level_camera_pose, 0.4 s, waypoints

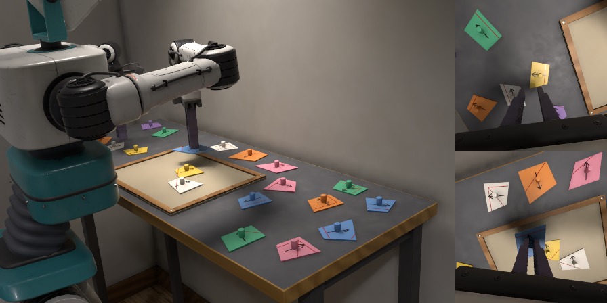R -132 449 1396, 0 100 -1, 23 -1 -97, 12. L -372 458 1574, 0 100 0, 42 0 -91, 32. Base. Camera 515, -3 33 95, 100 8 0
R467612599500600499523499403012 L407614643500600500542500409032 B500500500

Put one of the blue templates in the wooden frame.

R463619607500600501522501402000 L398617653500600500555500416032
